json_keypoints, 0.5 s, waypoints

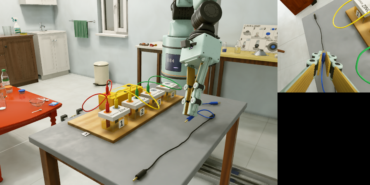R 899 469 89, 52 13 -84, -40 -83 -38, 11. Camera 1572 746 388, -77 -55 -32, -59 81 0
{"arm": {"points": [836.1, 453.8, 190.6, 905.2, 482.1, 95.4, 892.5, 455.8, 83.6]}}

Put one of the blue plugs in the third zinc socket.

{"arm": {"points": [761.7, 391.3, 218.8, 803.1, 432.3, 113.5, 790.6, 419.0, 105.3]}}
